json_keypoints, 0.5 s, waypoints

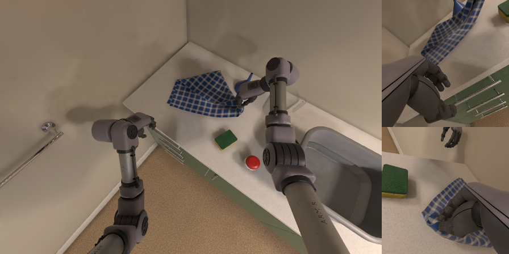R 623 -244 266, 0 0 -100, 4 100 0, 0, tips 14 42 124, 21 54 126, 5 52 127, -11 47 122, -28 48 110. L 490 194 256, -1 0 -100, -84 54 0, 35, tips 15 -22 124, 23 -72 125, 5 -73 125, -13 -73 122, -33 -73 109. Base. Head 0 66. Camera 220 0 910, 41 0 -91, 0 -100 0
{"right": {"points": [623.3, -243.9, 386.3, 622.4, -254.1, 266.3, 623.2, -234.1, 266.3], "thumb": [13.8, 41.8, 124.5], "index": [21.0, 53.6, 125.6], "middle": [5.0, 52.3, 126.6], "ring": [-10.7, 46.7, 122.0], "little": [-28.2, 47.9, 109.6]}, "left": {"points": [490.9, 193.8, 375.5, 466.8, 208.4, 255.7, 513.4, 178.6, 255.4], "thumb": [14.6, -22.0, 124.4], "index": [22.7, -71.9, 125.1], "middle": [5.0, -72.6, 125.1], "ring": [-13.1, -72.6, 121.8], "little": [-33.5, -72.7, 109.4]}, "base": [0.0, 0.0, 0.000], "head": [0.002, 1.151]}

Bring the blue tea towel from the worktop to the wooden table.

{"right": {"points": [623.4, -244.5, 386.5, 622.4, -254.5, 266.5, 623.3, -234.5, 266.5], "thumb": [20.9, 81.4, 101.6], "index": [18.9, 32.3, 115.1], "middle": [5.0, 38.4, 119.1], "ring": [-10.3, 46.7, 122.0]}, "left": {"points": [659.2, 116.1, 347.5, 634.7, 128.2, 227.4, 684.1, 102.9, 227.6], "thumb": [14.6, -21.7, 124.4], "index": [22.5, -72.0, 125.1], "middle": [5.0, -72.7, 125.1], "ring": [-12.9, -73.0, 121.7], "little": [-33.1, -73.0, 109.4]}}
